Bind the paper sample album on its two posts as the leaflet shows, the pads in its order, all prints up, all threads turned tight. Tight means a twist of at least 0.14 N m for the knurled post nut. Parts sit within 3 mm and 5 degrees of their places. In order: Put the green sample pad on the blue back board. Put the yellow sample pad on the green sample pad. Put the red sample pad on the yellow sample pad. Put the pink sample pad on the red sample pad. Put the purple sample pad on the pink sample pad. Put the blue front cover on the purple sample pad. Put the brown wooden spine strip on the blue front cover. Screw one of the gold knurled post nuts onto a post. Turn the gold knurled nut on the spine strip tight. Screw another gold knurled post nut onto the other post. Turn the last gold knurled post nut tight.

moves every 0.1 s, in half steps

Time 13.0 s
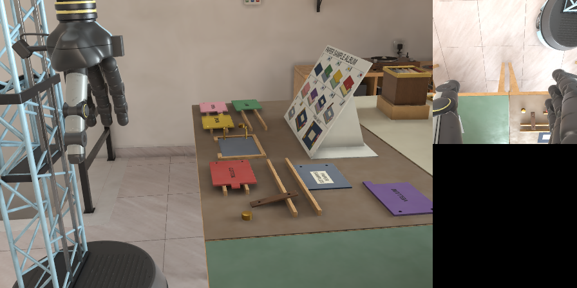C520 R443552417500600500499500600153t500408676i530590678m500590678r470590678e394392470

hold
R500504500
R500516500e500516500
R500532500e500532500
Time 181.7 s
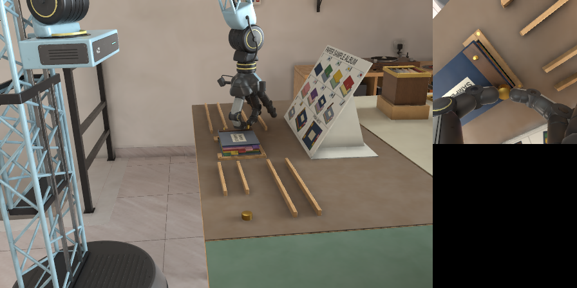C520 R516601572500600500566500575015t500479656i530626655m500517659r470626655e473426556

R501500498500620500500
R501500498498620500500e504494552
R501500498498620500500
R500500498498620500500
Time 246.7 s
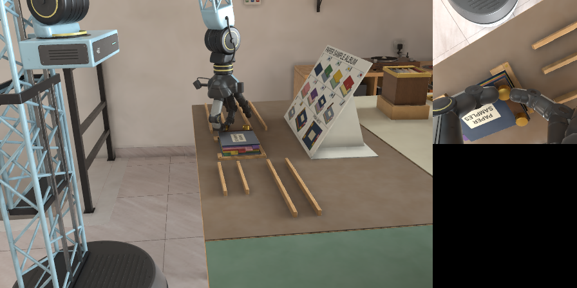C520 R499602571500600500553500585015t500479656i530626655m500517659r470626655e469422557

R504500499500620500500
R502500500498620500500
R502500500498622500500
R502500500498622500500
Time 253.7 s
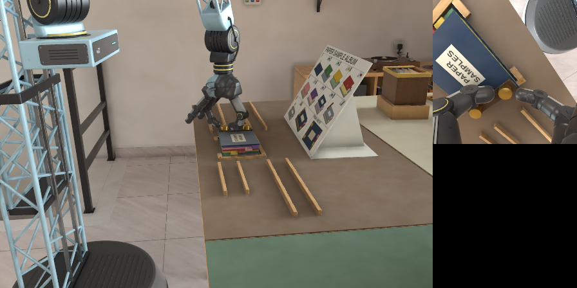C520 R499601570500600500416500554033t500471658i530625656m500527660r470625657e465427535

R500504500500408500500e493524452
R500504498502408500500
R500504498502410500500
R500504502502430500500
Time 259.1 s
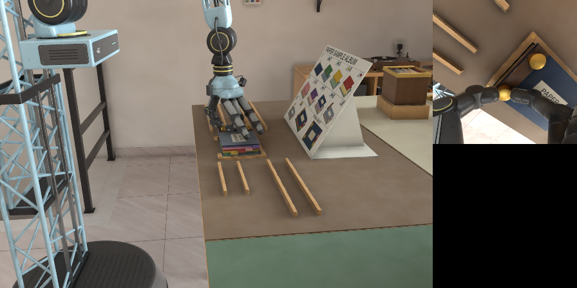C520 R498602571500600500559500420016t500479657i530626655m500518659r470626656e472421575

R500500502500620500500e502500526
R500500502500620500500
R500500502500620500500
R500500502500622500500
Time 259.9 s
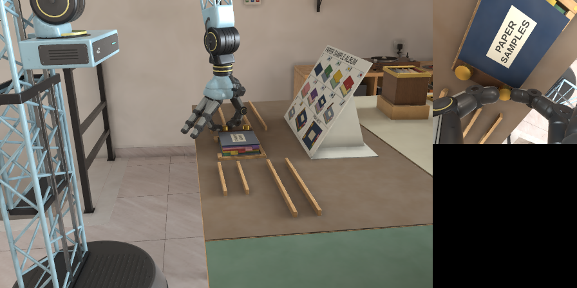C520 R498602571500600500410500456016t500479657i530626655m500518659r470626656e473422590

R500500502500620500500e503510557
R500500502500614500500
R500498502500610500500
R500498500500584500500
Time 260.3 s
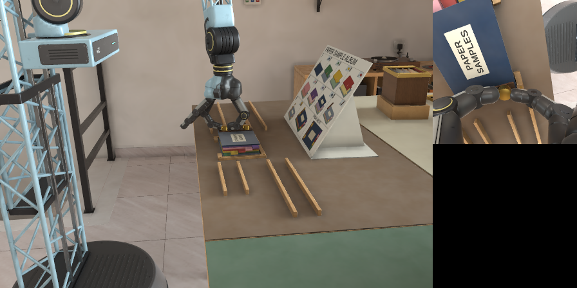C520 R498602571500600500406500535015t500479657i530626655m500518659r470626656e474425602

R500500500500542500500
R500500500
hold
hold
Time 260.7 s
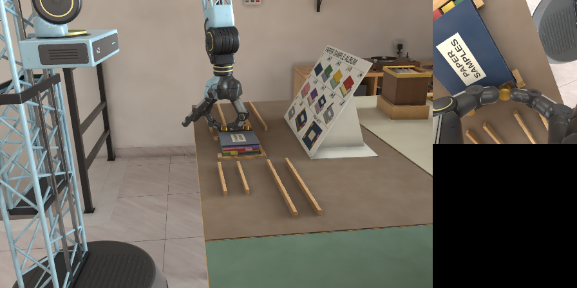C520 R498603571500600500410500544015t500479657i530626655m500518659r470626656e474426605

Rt500507497m500487494
Rt500501500m500499500
Rt500499500m500500501
Rm500500499
Rt500499499m500500499
Rt500499499m500500499
R500500500t500495500m500504500
Rt500493501i500499501m500507500r500499501
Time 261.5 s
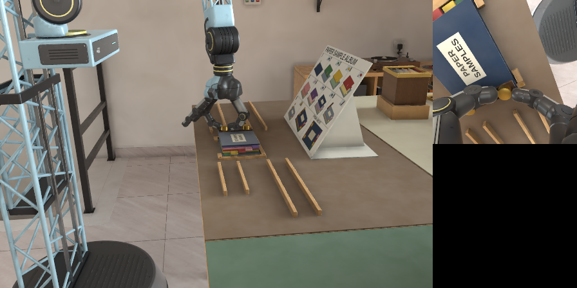C520 R498602571500600500410500544022t500476657i530626655m500521659r470626656e474426605

Rm500507501
Rt500497501m500504501
Rm500501501
hold
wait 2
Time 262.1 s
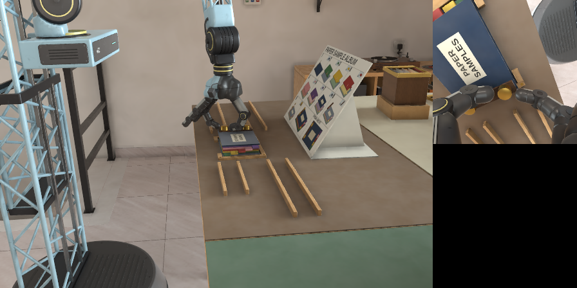C520 R498602571500600500410500544033t500471658i530625656m500527660r470625657e474425605

R500500500500478500500
R500498498500438500500
R499496496500404500500
R500496498500386500500
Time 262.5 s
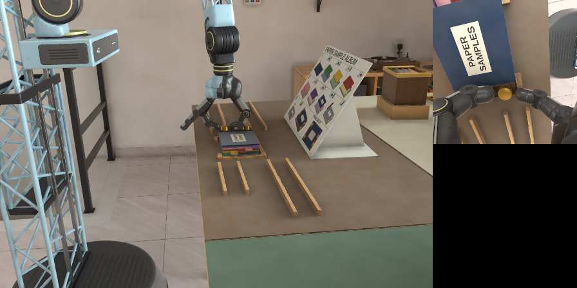C520 R498602571500600500400500507032t500471658i530625656m500527660r470625657e473424599

R502496501502380500500
R502498501500378502500
R501498498500378502500
R500498500500380500500
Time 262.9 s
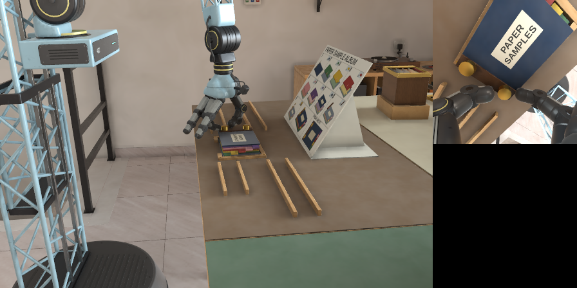C520 R498601571500600500430500428032t500471658i530625656m500527660r470625657e472421589

R502498500502380500500
R502500500502380500500
R502500501500380500500
R500500502500380500500
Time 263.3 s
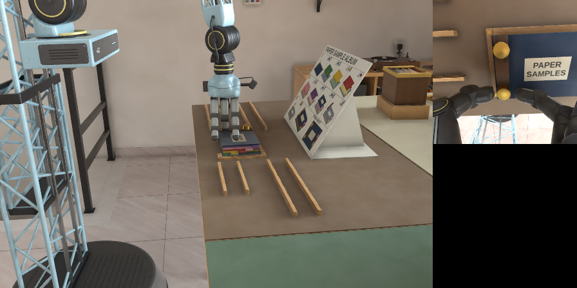C520 R499601570500600500510500401032t500471658i530625656m500527660r470625657e472420580

R500500502500380502500
R500500500500380502500
R500500500502380500500
R500500500502380500500
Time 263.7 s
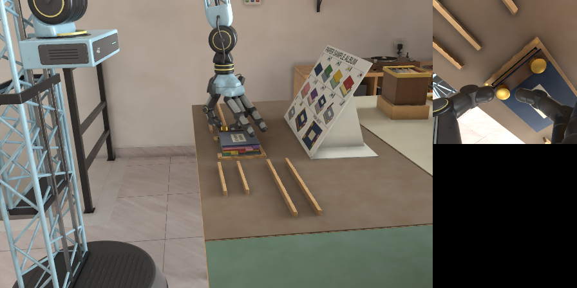C520 R499601571500600500583500444032t500471658i530625656m500527660r470625657e471420573

R500500500500380500500
R500500500500380500500
R499500502500380502500e495502454
R498500499500380502500
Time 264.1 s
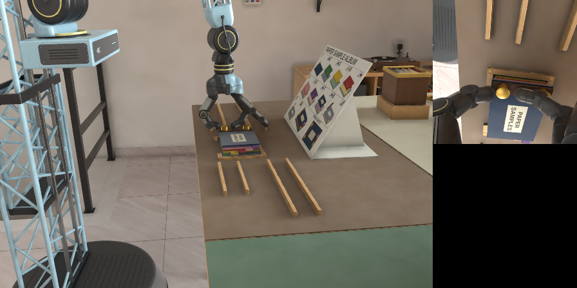C520 R499601571500600500596500528032t500471658i530625656m500527660r470625657e470420566

R500500498500380500500
R500500500502380500500
R500500500502382500500
R500500498500384500500
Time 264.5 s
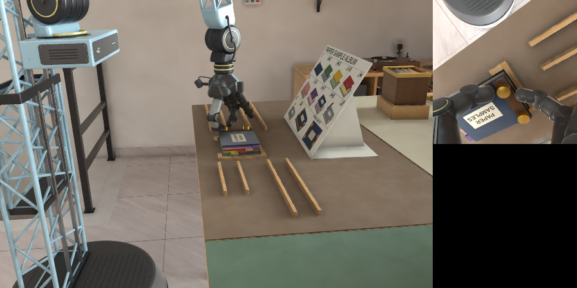C520 R499601571500600500541500591032t500471658i530625656m500527660r470625657e469421556

R498500499500386500500
R498500500500390500500
R500500498500394500500
R500500498500398500500
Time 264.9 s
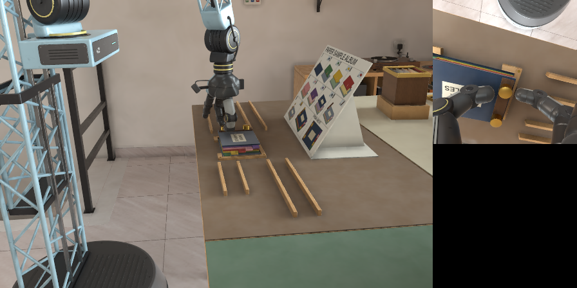C520 R499601571500600500462500593032t500471658i530625656m500527660r470625657e467424545

R498502500500402502500e489522435
R498502500502404501500
R500502498502406500500
R500504498502408500500
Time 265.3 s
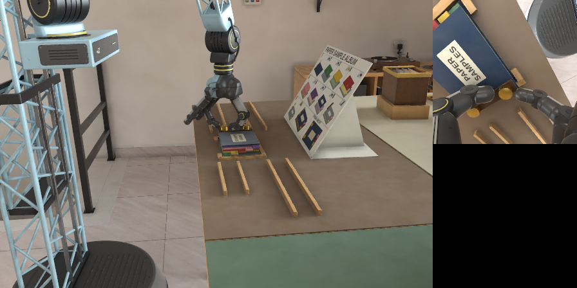C520 R499601570500600500412500547032t500471658i530625656m500527660r470625657e465428532

R498504500500408500500
R500504498500410500500
R500504500502416500500e496520466
R501504506502446500500
